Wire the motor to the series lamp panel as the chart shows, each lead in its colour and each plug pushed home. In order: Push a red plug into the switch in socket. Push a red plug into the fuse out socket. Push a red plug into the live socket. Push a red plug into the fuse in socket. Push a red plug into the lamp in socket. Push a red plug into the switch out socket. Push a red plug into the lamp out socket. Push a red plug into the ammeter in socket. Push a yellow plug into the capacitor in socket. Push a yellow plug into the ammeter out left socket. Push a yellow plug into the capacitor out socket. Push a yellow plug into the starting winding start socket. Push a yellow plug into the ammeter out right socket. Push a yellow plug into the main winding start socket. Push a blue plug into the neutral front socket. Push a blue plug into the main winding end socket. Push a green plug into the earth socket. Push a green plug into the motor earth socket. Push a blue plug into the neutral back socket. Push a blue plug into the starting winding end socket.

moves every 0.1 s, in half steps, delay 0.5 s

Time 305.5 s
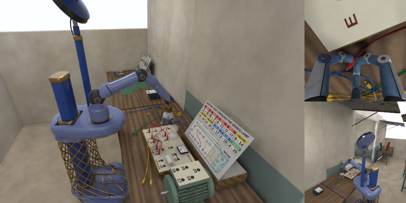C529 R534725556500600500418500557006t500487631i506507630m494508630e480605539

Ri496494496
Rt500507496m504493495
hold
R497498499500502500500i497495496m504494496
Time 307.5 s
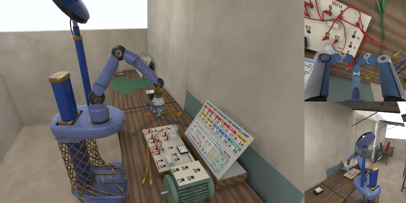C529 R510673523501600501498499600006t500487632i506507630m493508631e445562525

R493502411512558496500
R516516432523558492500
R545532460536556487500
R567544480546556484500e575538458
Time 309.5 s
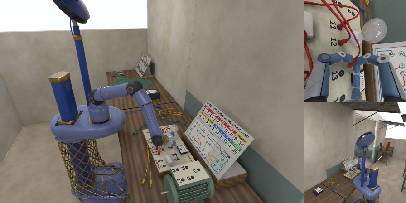C529 R538705487544558569589460478006t500487632i506507630m493508631e477603478

Rt500507496i497495497m504494496
Rm503494497
Ri498495497
R497504495t500507497
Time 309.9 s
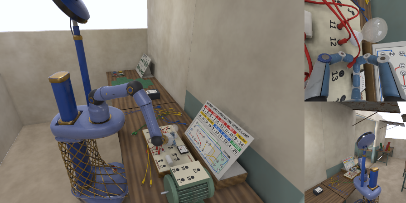C529 R539705487545558568588459477007t500486633i506507631m493508631e477603478

R494510489503498501500m503495497
R494514485
R495514487
R500510491t500506496i498496498m502495497
R504508498e506512503
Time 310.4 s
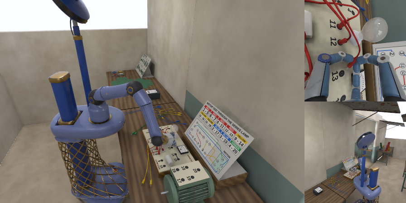C529 R538705487545558568588459477007t500486633i507507631m493508632e477604477

R507508501t500506497m502495498
R508508502
R504508500
R504506498
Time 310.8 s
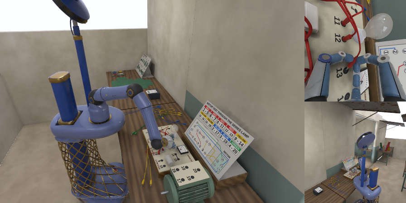C529 R538708484544557570589459477007t500486634i507507631m493508632e477607475

hold
Rt500507496i497495497m503494497
Rm503494496
hold
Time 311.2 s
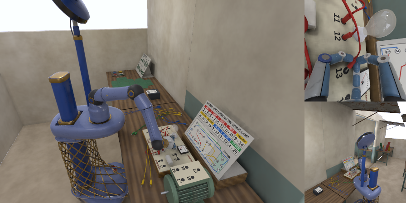C529 R539710485544557570589459477007t500486633i507507632m493508632e478609476

hold
hold
hold
hold
hold
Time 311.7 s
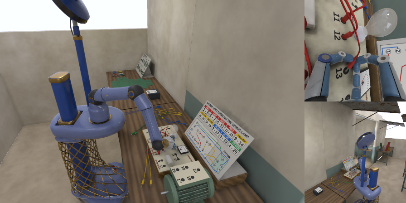C529 R539710484544557569589459477007t500486633i507507632m493508632e478609476

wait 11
R497502495
R494500492
R489498488502498504500
R489496483504494507500
R490496478506492515500
R492496477503488523500
R496498480491488530500
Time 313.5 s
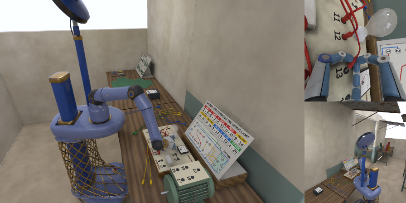C529 R538710484544557569589459477007t500486633i507507632m493508632e478609476

R500500484478490535500
R502502487469490535500m501494498
R504502491462492534500
R506500494458494532500
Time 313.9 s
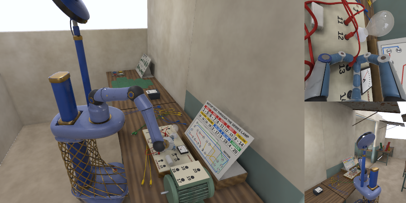C529 R536708482534559574593469482008t500486634i509506632m494509632e478611475

R506500499454494524500
R504500500451496519500e514482590
R504500500448498514500t500506496i495495496m500498499
R505500497447498508500m499499500
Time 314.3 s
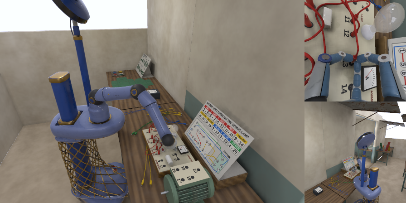C529 R536708479512578561599491492007t500486634i510507633m496508630e482610485

R504500495449498502500t500505497
R505500493460500497500i495495496
R505500493471500497500
R503502494486500499500t500506497i494494495m501500500
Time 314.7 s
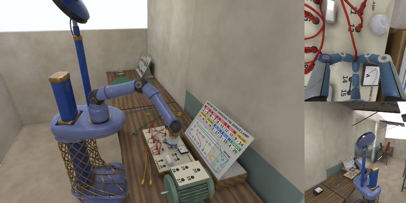C529 R537709478498595531600503496006t500487633i510508633m495504630e485606502

R501504497493500499500
R499502498497500499500
Ri496493496
Rm499500500
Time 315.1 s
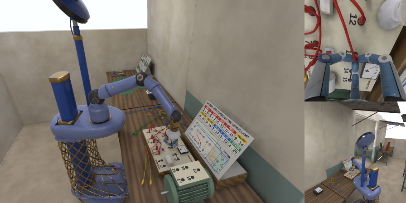C529 R537709476499600503600501495006t500486633i510509633m494503630e484603517

Rt500505497i497493497
Rt500504498i498495498
R500500500t500501499i499498499
R498498501t500499500i501500500
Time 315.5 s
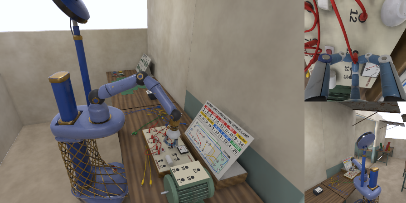C529 R537709476500600500600500495006t500487634i509509633m495503630e484603518

R499494503t500498500i501501500m499501500
R497488504t500498500i502501500
R498486505t500497500i503502500m498502500
R498486505t500495500i505502500m493504501
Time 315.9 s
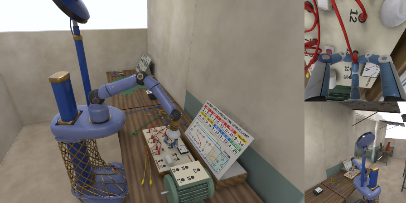C529 R537709476500600500600500495006t500486634i509509633m494503630e484603518

Rt500497499i504500500m492504502
Rt500499499
Rt500501499i502499500m496502502
hold
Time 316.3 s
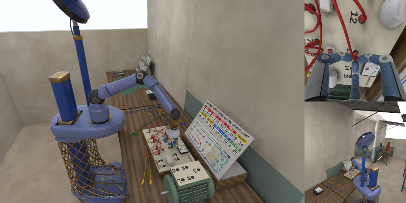C529 R537707477500600500600500495010t500484634i511510633m493504630e483601519

Ri501499500
hold
R500498500t500503500i497498500m502499501
Rt500505500i495497500m504498501
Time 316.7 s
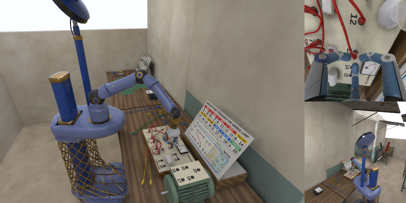C529 R537706477500600500600500495020t500481633i515510633m485508632e483601519

R501498502t500505500m504498500
R501498502t500502500i495497500m505497500
Rt500498500i499499499m505497499
Rm505497500
Rm505497500
R501500497m504497500
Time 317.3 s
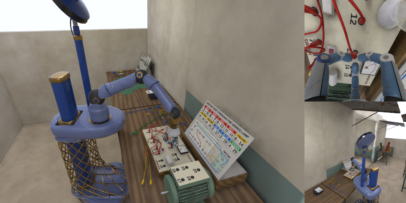C529 R537706477500600500600500495014t500485633i513508633m487508633e483601519

R500502496t500506497i493496496m505497495
R501508497t500509495i490494493m508496492
R502512499t500505498i494496497m503499497
R500516500t500502500
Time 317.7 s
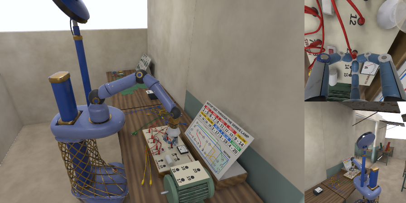C529 R537706477500600500600500495009t500484633i511506632m493504633e483601520

R500520500t500502500i495498498m503499498e506516503
R500524500m504499498
R501528502t500503500i494497498m505498498
R498528501i493496498m505498498
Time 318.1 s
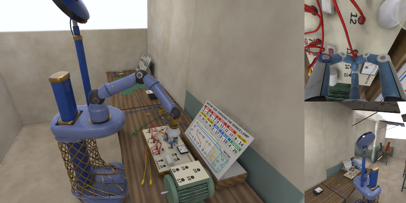C529 R537706477500600500600500495000t500489630i508504630m496501629e483601519

Rt500504500i492496497m506498497
hold
Rt500505499i491495496m507497496
hold
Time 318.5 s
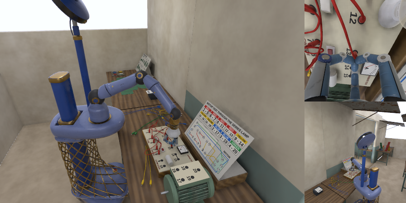C529 R537707476500600500600500495000t500489629i508504629m496501628e484602519

Ri490494495m509496495
R498522505
R499512503t500502500i494497498m504499498
R498502501t500497502i502501501m495504502
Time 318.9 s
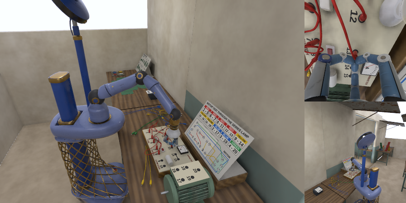C529 R537707476500600500600500495000t500489629i508504629m496501628e484602519

R499498503t500493504i507504504m489508504
R498496505t500492504i508505504m489508504
R498494505t500492504i508504504
R497494504t500496502m496502501
R499494503t500499500i502501500
Rt500501499
R500500500i500500499
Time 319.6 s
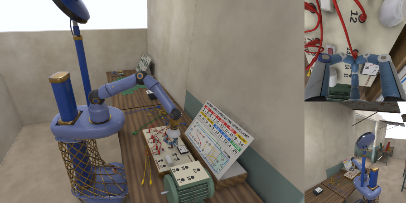C529 R537707476500600501600500495010t500486631i510506630m490506631e483602519

hold
hold
hold
Rt500505500i496498500m504497500
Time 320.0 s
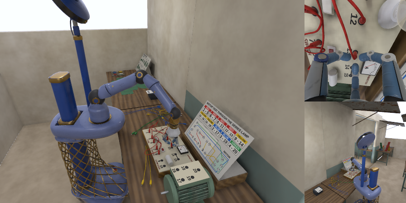C529 R537706477500600500600500495022t500480633i516509633m484509633e483601520

hold
Rt500505500i496498500m505497500
Rt500504500i496498500m505498500
Rt500504500i496498500m505498500
Rt500504500i496497500m505497500
Rt500499500i496497500m505497500
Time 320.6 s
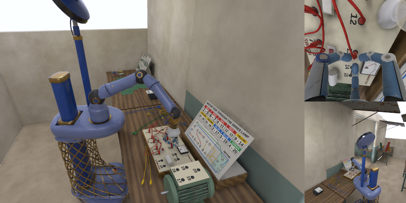C529 R537706477500600500600500495015t500485633i514508632m487507633e483601520

R501500502t500500499i499499499m501499499
Rt500506496i493496494m507496494
R500500500t500512493i487493489m512493489
Rt500515490i483490485m515491486
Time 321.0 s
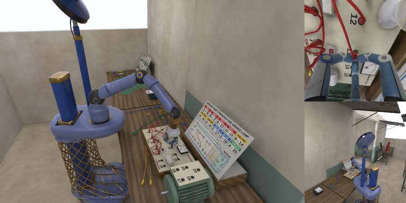C529 R537706477500600500600500495006t500489633i510506633m491505633e483601520

Rt500513492i485490487m512493489
Rt500510493i487492490m510494492
Rt500510493
Ri487491489
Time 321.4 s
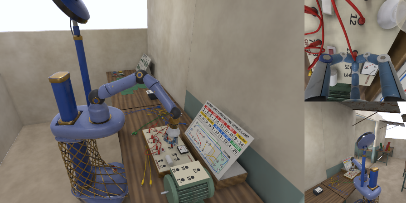C529 R537706477500600500600500495001t500489633i509506633m496502631e483601520

Rt500511492i486491488m511493490
Rt500510493i487491489m510494491
R503502496
R502506495t500512492i485490488m512493490
R501512497t500513491i484490486m513492488
R501516497t500514489i482489484m515491486
R502520499
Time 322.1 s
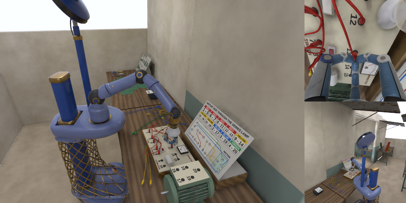C529 R537706477500600500600500495001t500490633i509506633m496503631e483601520

R500524500
R500526500
R500524500
hold
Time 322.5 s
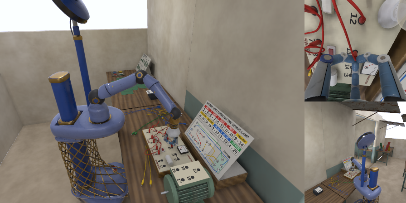C529 R537706477500600500600500495001t500490633i509506633m496503631e483602519

R499524503
R499524503
hold
hold
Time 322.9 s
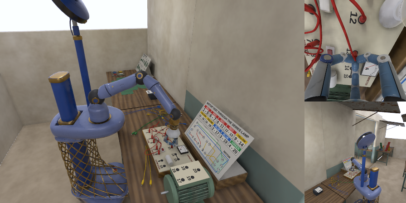C529 R537708476500600500600500495002t500490632i509506633m496503631e484602519

R499510503t500512492i484490487m513493489
R499500503t500503496i494496494m502498496
R501498502t500492500i506502499m490506501
R500496500t500488501i510505500m485508502
R500494500t500487502i512506502m486509504
R500494500t500494501i507504502m492505502
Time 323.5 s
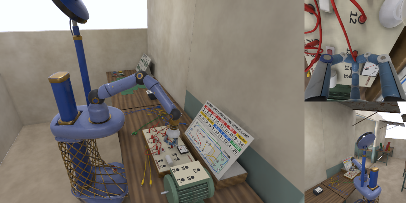C529 R537708476500600500600500495002t500490632i509506632m495503631e483602519

R500490500m497502500
R498482501
R498468501
R499456498e490480507
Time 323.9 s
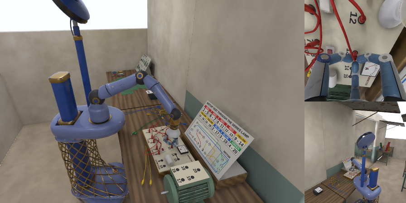C529 R537707476500600500600500495019t500481633i515509632m486508632e483602519

R496444493e487474505
R492436484500498500500e483468498
R479438466501496502500
R470450448501494502500
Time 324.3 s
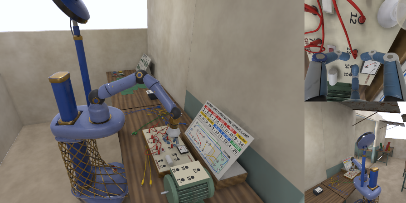C529 R537705477500600500600500495029t500477633i519511633m481511632e483600519

R459472427500492500500
R450492411500492500500
R444512403500492500500
R443526401501490502500e503510442
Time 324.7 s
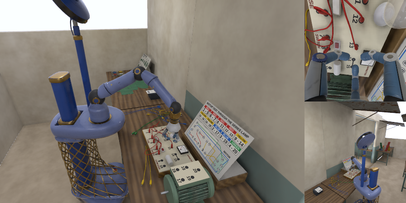C529 R536692474500600500600500496029t500477633i520511633m481511632e478592519

R443536401499490503500e506518440
R445538402498490501500e504520435
R443540401499490498500e501524429
R445542405499492498500
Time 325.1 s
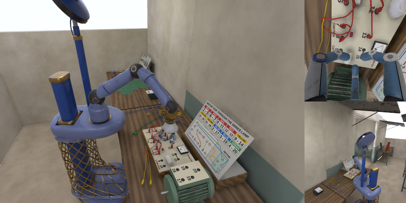C529 R528687460500600500600500501029t500477633i520511633m481511632e476589512

R450552415500492500500
R456562426500492500500
R468566444
R479560466497498499500
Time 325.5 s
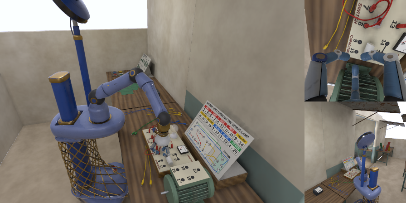C529 R514695436499600501600501510029t500477633i520511633m481511632e477593494

R489546483
R495528491
R498512496
R500504500
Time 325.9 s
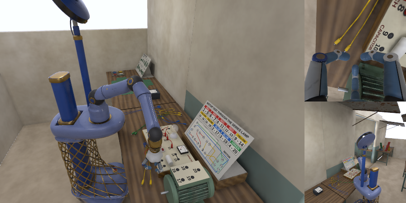C529 R504706419499600501599501515029t500477633i520511633m481511632e477602480

hold
hold
hold
R499510503500498500500
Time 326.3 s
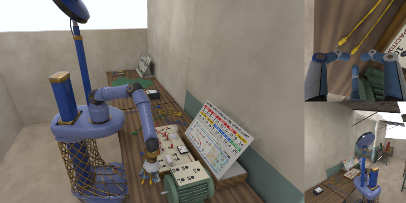C529 R502715415499600500599501516029t500477633i520511633m481511632e477606476

R500522504
R502534508500498500500
R503542510500496500500
R502542508e508526498
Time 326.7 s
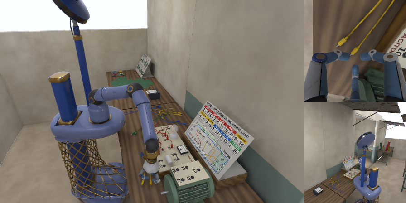C529 R502715415500600500599500516029t500477633i520511633m481511632e477606476

R500532504e508524498
R499522503
R500514500
R500510500t500501500
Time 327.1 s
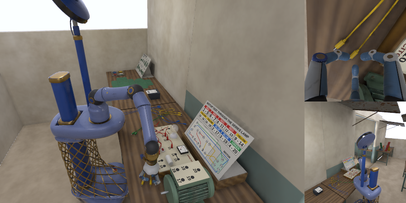C529 R503721416499600500598501517029t500477633i520511633m481511632e478608476

hold
Ri499500501
Rm500500501
Rt500502501i498499501m501499501
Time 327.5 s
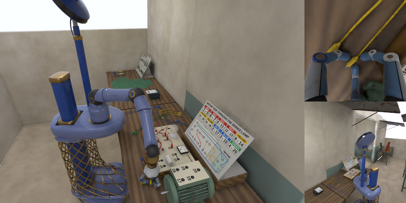C529 R503727417500600500598500518029t500478633i519511632m481511632e479613475

R500506500t500508501i494497501m506496501
R498504501t500510501i491495501m509494501
Rt500505497i492495495m508495495
Rt500512491i483490486m517490486
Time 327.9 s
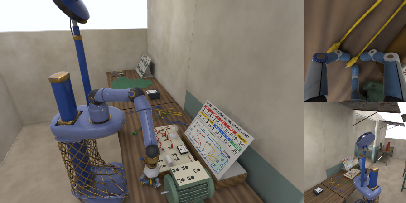C529 R503727417500600500598500518028t500478632i519511632m481511632e479613475

Rt500518486i477486478m523487478
R500502500i481488484m519487483
Rt500516490m515487485
Rt500513492i487489489m512489488
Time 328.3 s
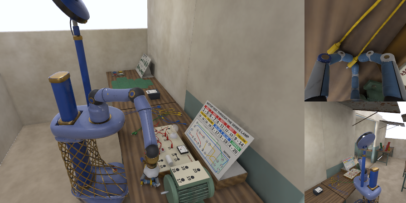C529 R503727417500600500598500518014t500485633i513508632m487508632e479613475

R500498500t500512493i488490490m511490490
R500496500t500514492i487489489m512489488
R500490500t500513492i488490489m511489489
R500478500t500511494i491491492m508491492
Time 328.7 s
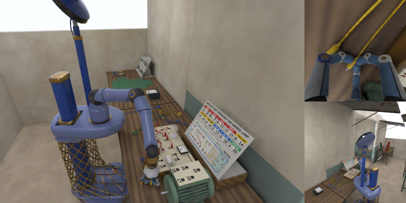C529 R503728417499600500598501518006t500487630i507507628m494508629e479613475

R500456500t500510495i491492493m507491493
R500438500i492492494m507492493
R500440500t500510495m506492494
R500454500
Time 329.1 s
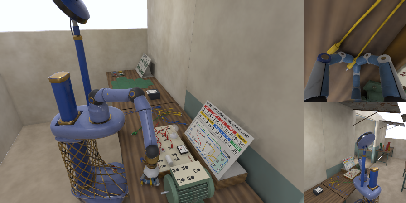C529 R503727417499600500598501518006t500487631i507507629m494508630e479613475

R499476498t500509495i494493494m505493494
R500492500t500508495i495494495
Rm504493495
Rt500507496i496494496
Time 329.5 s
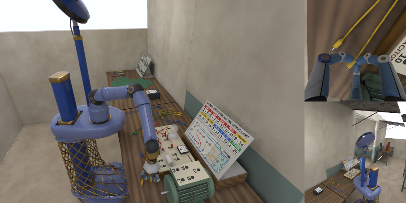C529 R503717417500600500598500518006t500487632i507507630m494508630e478607477

R501498502m503494496
R503488505504500498500
R505476513508502494500
R511458528518506488500e482470496
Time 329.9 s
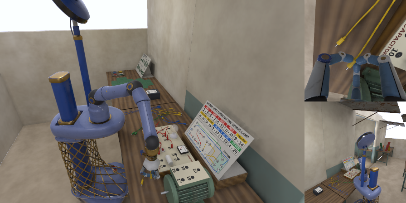C529 R503713417499600500598500518007t500487632i507507630m494508631e477603478

R518442542527508483500e475462491
R528438560540510477500e466460479
R534442577551512473500t500508495i494493495m505493494e463468470
R538456588559514471500t500509494i493493494m506492493e466484462
R540474592563516469500t500510494m507492493e473504453
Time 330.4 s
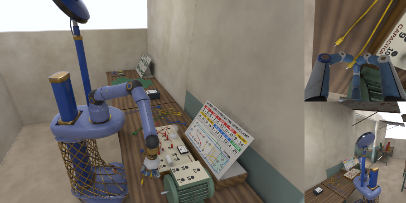C529 R504709420503600504598497517007t500486632i507507630m493508631e475599478

R537500587561514470500e484528449
R534524577555510475500
R525544559544506481500
R517552541531504486500
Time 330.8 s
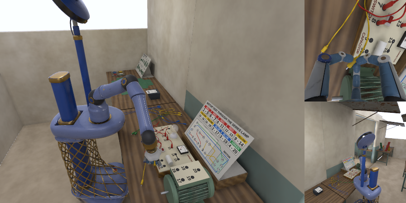C529 R510697434521592533597476505007t500486632i507507630m493508631e468593473

R509540520516504492500
R503524510507502496500
R500510504
R501506502
